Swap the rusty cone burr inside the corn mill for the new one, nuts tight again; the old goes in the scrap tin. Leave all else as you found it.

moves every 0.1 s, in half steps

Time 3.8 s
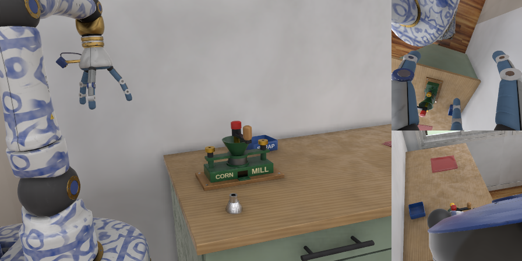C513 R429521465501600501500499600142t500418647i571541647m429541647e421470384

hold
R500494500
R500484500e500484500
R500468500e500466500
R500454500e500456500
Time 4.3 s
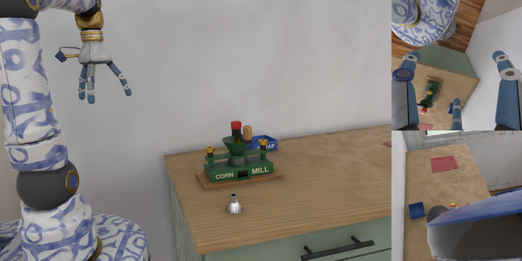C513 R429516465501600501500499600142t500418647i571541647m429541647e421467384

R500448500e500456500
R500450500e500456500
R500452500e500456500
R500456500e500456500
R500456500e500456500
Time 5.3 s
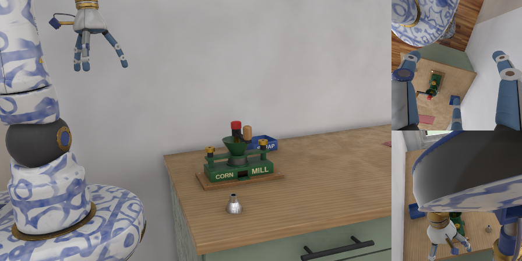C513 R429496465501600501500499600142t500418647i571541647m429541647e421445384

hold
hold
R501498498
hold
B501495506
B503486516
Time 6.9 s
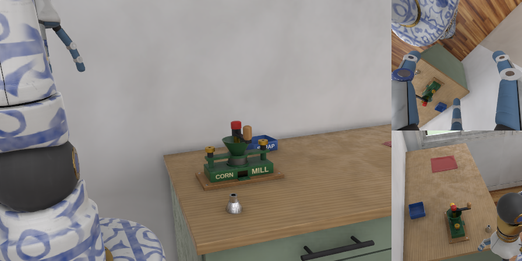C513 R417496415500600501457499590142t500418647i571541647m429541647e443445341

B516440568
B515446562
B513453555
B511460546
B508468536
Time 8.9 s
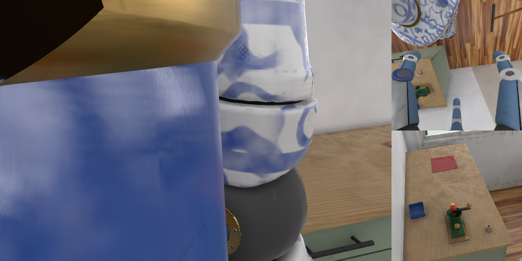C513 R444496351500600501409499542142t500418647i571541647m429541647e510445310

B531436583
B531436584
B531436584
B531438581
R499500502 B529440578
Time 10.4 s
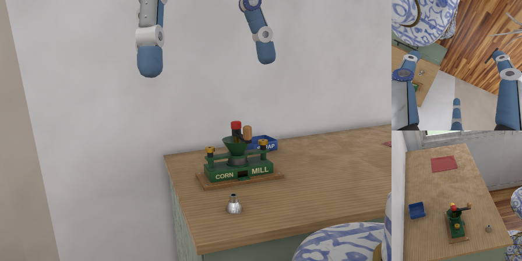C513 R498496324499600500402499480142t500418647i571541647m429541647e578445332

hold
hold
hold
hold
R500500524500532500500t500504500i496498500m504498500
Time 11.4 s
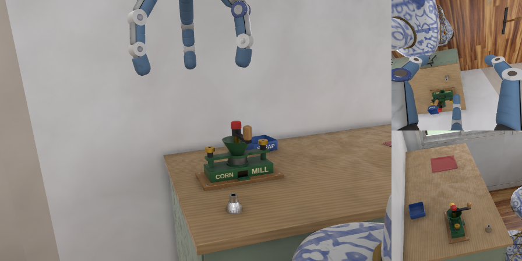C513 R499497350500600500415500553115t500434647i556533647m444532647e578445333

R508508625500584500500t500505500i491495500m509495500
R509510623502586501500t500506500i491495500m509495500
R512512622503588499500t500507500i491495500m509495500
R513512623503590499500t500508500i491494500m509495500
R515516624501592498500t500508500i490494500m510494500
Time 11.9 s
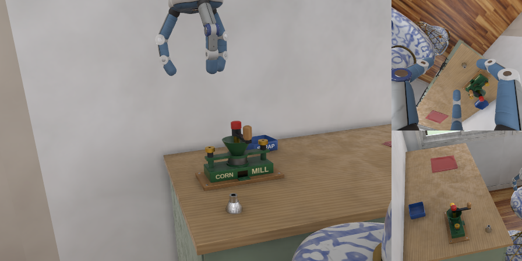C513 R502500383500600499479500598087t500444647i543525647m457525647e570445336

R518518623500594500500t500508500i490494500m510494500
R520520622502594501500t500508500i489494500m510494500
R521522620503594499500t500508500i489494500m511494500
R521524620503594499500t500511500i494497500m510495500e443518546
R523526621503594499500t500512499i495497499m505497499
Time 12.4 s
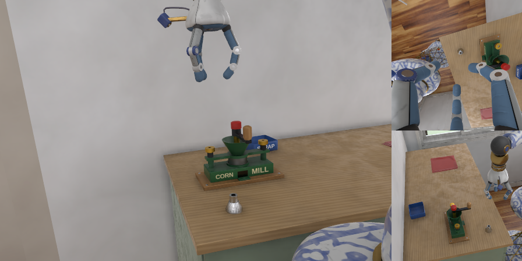C513 R508505414500600499561501579056t500458647i529517647m472516647e557448347

R525528617503592499500t500513499i496498499m503498499
R528532619501592498500t500504499i493496498m507496498
R529536617500590500500t500516495i476486490m523487490
R530540615502588501500t500503500i500500501m500500501
R533546610503584499500t500510498i491495497m508495497
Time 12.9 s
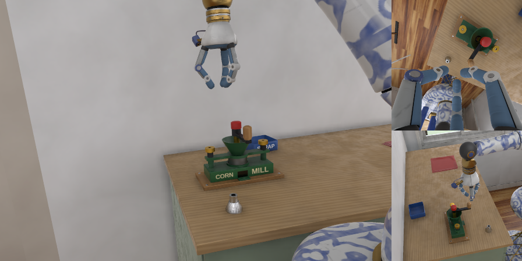C513 R516514445500600499600500508028t500473645i517510644m484510644e544459367

R534552606503582499500t500496502i512507504m488507504
R533562595503582499500t500497502
R532566579500582500500i509505503m491505503
R524558549500580500500
R516546523501572498500
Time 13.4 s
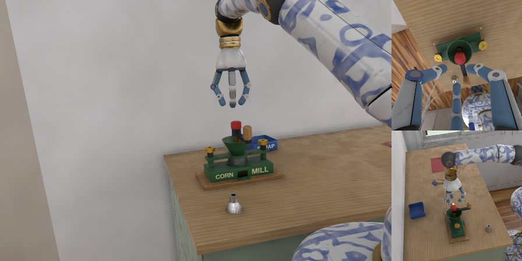C513 R524530464500600499579499439043t500470647i525515647m475515647e540474385

R506526505503544499500
R502510501502516501500
hold
hold
hold
hold
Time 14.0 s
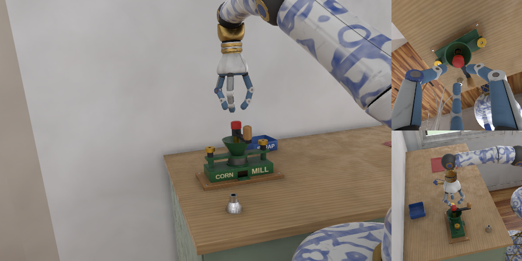C513 R525532465500600500570500429043t500470647i526515647m475515647e539474385

R503518504501502498500
R508538506501506498500
R506552507
R505554504
R502542501
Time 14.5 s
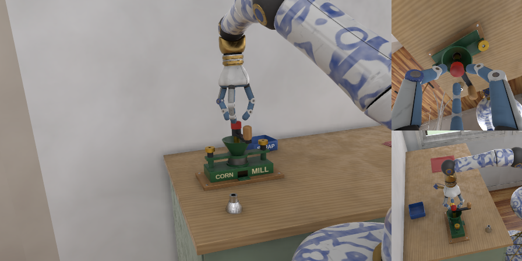C513 R526542466500600500569500427043t500470647i526515647m475515647e538476385

R501526498
R501512498
R500504500500502500500
hold
hold
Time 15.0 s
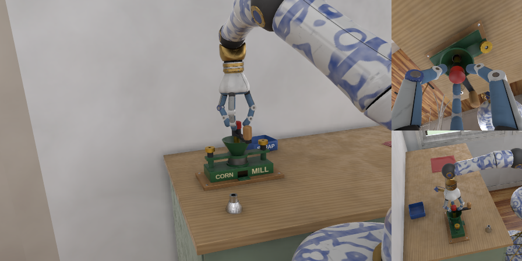C513 R526545466500600500568500427043t500470647i526515647m475515647e537476385

R500498500500498500500t500503500i497499500m502499500
Rt500505500i496497500m504497500
R500500500500496500500t500505500i496497500
Rt500505500i496497500m504497500
R501498498500496500500t500505500i495498500m505498500
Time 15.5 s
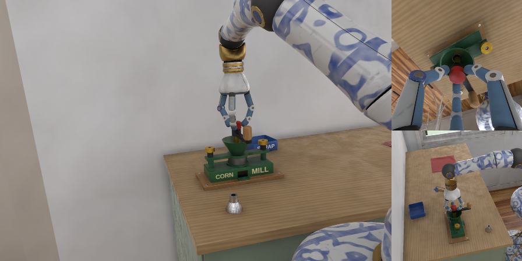C513 R526545466500600500570500428033t500476647i522512647m478512647e537476386

R501498498502488501500t500505500i495498500m505498500
R500500500502448501500t500505500i500500499m505498500e503498499
R500500500500406500500t500500499m505497500
R500500500500384500500t500505497i493495497m505497497
R503498499500378500500t500511495i485491494m513494493
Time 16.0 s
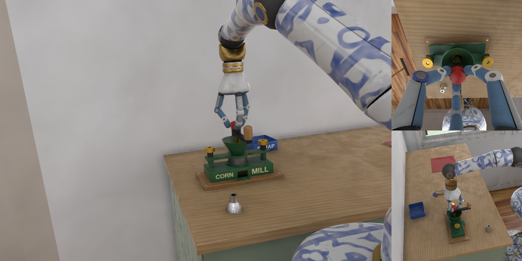C513 R526545466500600500598500478027t500479646i520512646m481508647e539475386

R502498501500378500500t500516493i478487489m520491488
R500496500502378501500t500516493i478487488m521491488
R500496500501378503500
R500496500499378502500i480486488m522492488
R500496500500378500500m522493488
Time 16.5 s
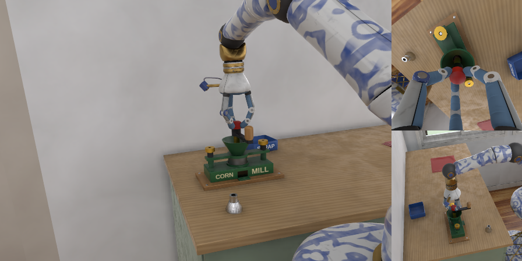C513 R526545466500600500563499578024t500482646i517512646m481506646e545473387

R500496500500378500500
R499496502500378500500
R497496501499378502500
R497496501501378503500
R498496499501378503500i481485488m523494488
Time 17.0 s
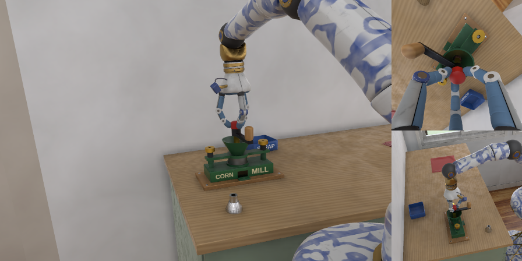C513 R527545466500600500458500591024t500481646i518512646m481506646e551472389

R496496498500376500500
R496496498500378500500
R496496498500378500500e511500505
R497496496500378500500
R495496496500378500500
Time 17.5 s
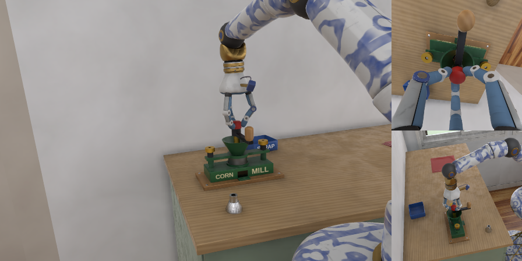C513 R527545466501600501400501503024t500481646i518511646m482507646e555472390

R497494496499378502500
R497494496499378502500m523495489
R498494495500378500500
R498494495500378500500
R498494495499386502500
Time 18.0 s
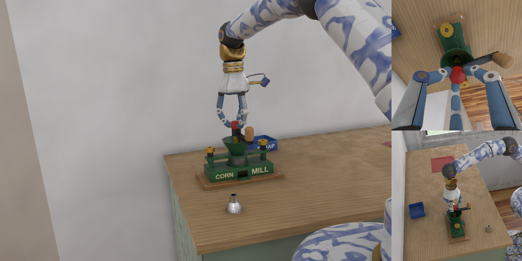C513 R526545466501600501453501411024t500481646i518511646m482507646e560472393

R500494496499426502500
hold
R501496494500496500500
hold
hold
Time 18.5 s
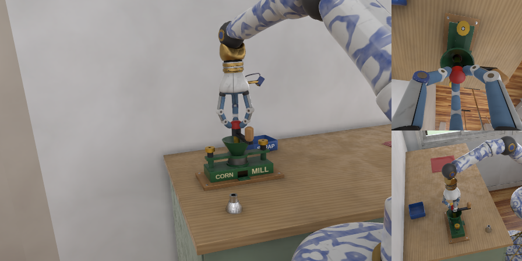C513 R526545466500600501485501401024t500481646i519510646m483507646e562473393

Rt500512495i484490492m515495493
R502494496500504500500t500504499i494497498m506499498
Rt500499500i501500500m499500500
R502496496498514499500i501501500m499501500
R502498496498554499500t500499499i501501499m499501499
R502500496500596500500t500499499i501501499m499501499
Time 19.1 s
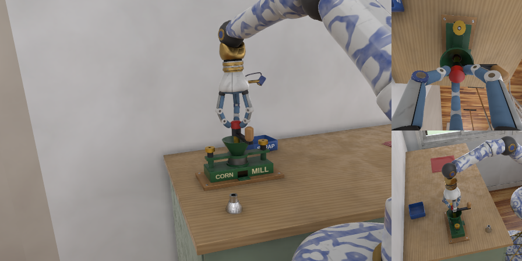C513 R526545466501600501468501405029t500477647i521511647m480509647e561473393

R499500497500618500500t500497499i503502499m496503499
R499498497500622500500t500497500m496504500
R500500500498622499500t500497500i501501501m497504500
R500500500498622499500m499502500
R500500500500622500500t500499500
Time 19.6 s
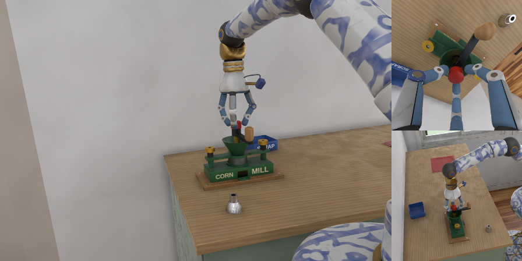C513 R526545466500600500401501485038t500473646i523513647m476513646e556472391

R500500500500622500500m501500500
R500500500500622500500
R502500501498622499500
R500500500498620499500
R500500500500620500500
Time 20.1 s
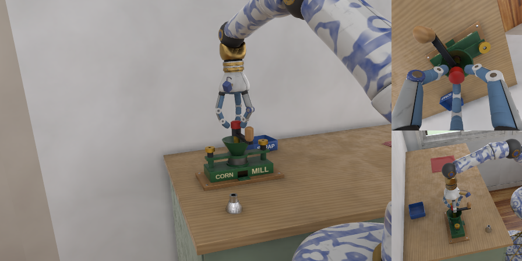C513 R526545466500600500442500582037t500473646i523513647m477513646e552472389

R500500500501622498500e474502490
R500498500501622498500
R500500500500622500500
R503500499500622500500
R503500499500622500500
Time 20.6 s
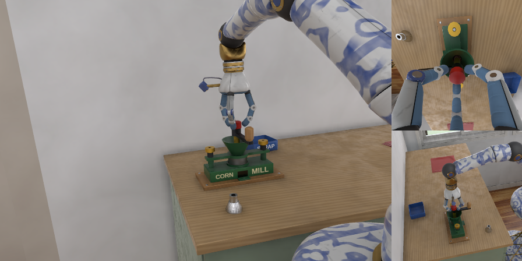C513 R526545466500600501548499588037t500473646i523513647m477513646e546473387

R500500500500622500500
R500500500498622499500
R500500500498622499500
R500500500501622498500
R500498500501620498500
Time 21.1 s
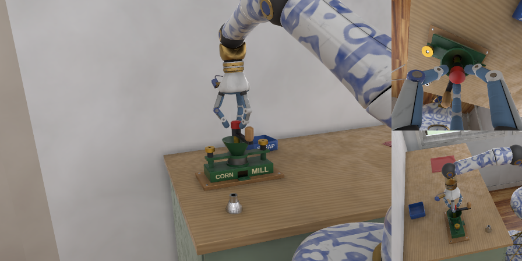C513 R526545466500600500600500496037t500473646i523513647m477513646e541474386

R500500500500620500500
R500500500500614500500e476512495
R500500500500574500500
hold
hold
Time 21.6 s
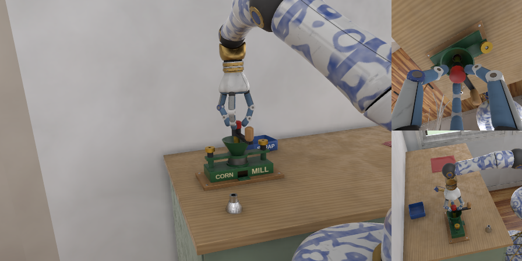C513 R526545466500600501569500428037t500473646i523513647m477513646e536476385

hold
Rt500502500i497498499m502499500
R502498501500498500500t500505500i495497499m504498500
R502498501500496500500i495497500
R501498498500496500500t500505500i496498500m504498500
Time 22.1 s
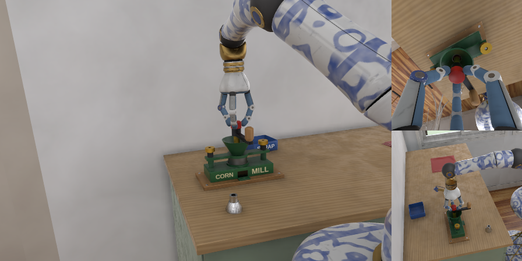C513 R526545466500600501571500429029t500477647i520511647m480511646e537476385

R498500499500496500500t500505500i501501500m504498500
R498500499500488500500t500500499m504498500
R500500500500448500500t500503499i494497498m503498499
R501500498500406500500t500506497i488492495m507495496
R502498501500384500500t500510496i484489493m511494494
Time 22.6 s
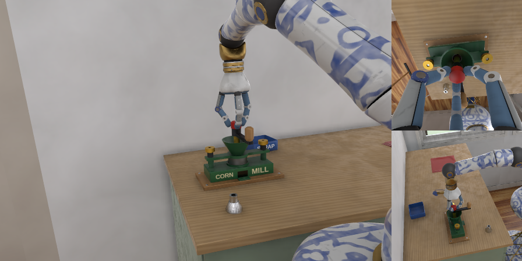C513 R526545466501600500595499469026t500479646i518512647m482509646e538475385

R500498500500380500500t500511495i485488492m513494493
R498498499499378502500t500512495i484487491m515494492
R498498499499378502500t500513495i484486491m516493492
R498496499501378503500
R498496499502378501500t500512495i485486491
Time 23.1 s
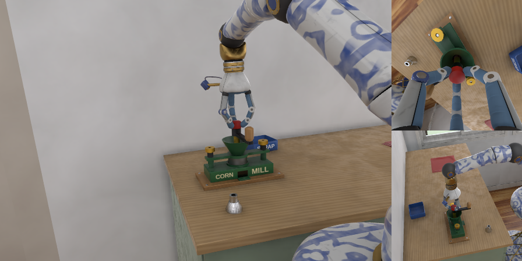C513 R526545466500600501570499571025t500480646i518512647m483510646e544473387

R498496499500376500500
R498496499500378500500
R498496499499378502500
R496496498499378502500i485485491m516493492
R496496498500378500500
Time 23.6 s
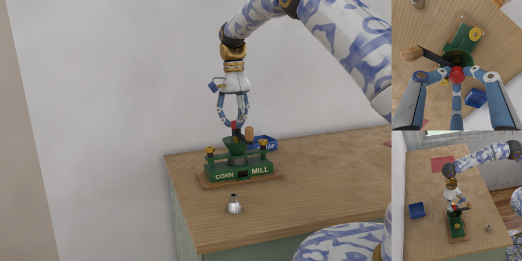C513 R526545466500600501467500594025t500480646i518512647m483510646e550472389

R497496496500378500500e512498503
R497496496500378500500
R497496496500378500500
R499496497499378502500
R499496497499378502500i486485491m517494492
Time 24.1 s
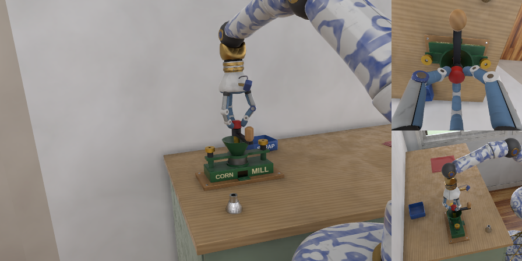C513 R526545466500600500401500512025t500479646i518511647m483509646e554472390

R500496496500378500500
R500496496500378500500
R500496496500378500500
R500496496500378500500
R502496496500378500500
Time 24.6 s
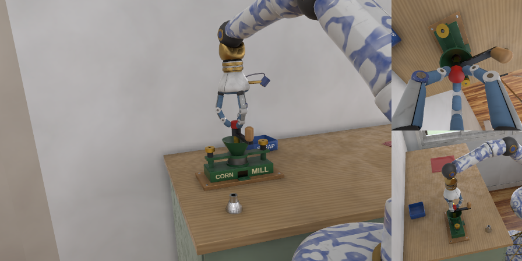C513 R526545466501600501445501416025t500479647i519510647m484510646e559472392

R502496496499386502500i485486491m515495492
R503496499499428502500
R503496499500472500500
Rm513493493
hold
Rt500510496i488490494m510495495
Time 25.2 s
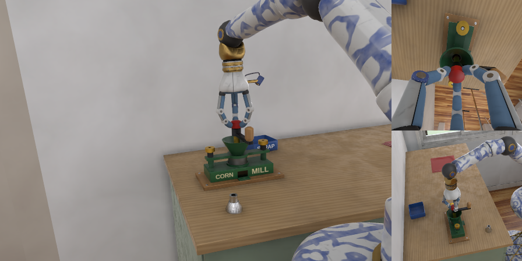C513 R526545466501600500486501401025t500479647i519510647m484510646e562473393

Rt500504498i496496498m504498498
R503496499500504500500t500499500i501500500m500501500
Rt500499500i501500500m499501500
R503498499499512502500t500498500i502501500m499501500
R501498498500552500500t500498500m499501500
R500498500500596500500t500497499i503502499m498501499
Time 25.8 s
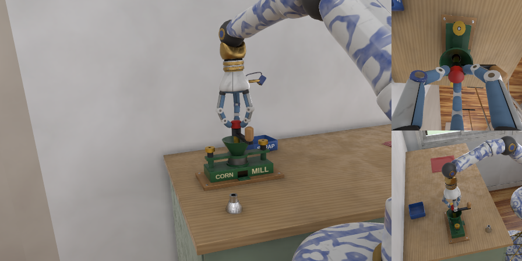C513 R526545466501600500470500405031t500476647i521511647m481513647e561472393

R498500499500618500500m498501499
R500500500500622500500t500499500i502501500
R500500500500622500500i501501500m498501500
R500500500500622500500i500501500m498500500
R500500500498622499500m498500501
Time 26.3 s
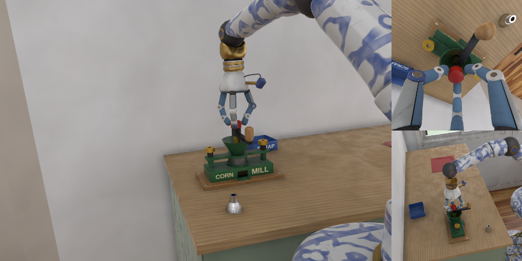C513 R526544466500600501401500483036t500474647i524512647m479514646e557471391

R500500500498622499500
R500500500500622500500
R500500500500622500500e474500490
R500500500498622499500
R500500500498620499500
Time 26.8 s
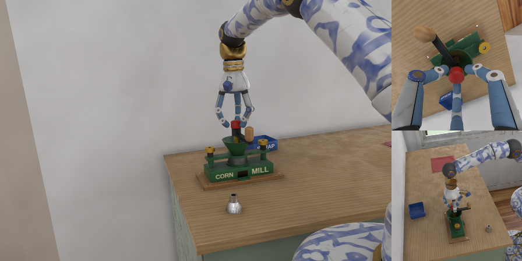C513 R526544466500600500442500581037t500474647i523513647m477514647e551472389

R502500501501622498500
R501498498501622498500
R498500499500622500500
R500500500500622500500
R502500501500622500500
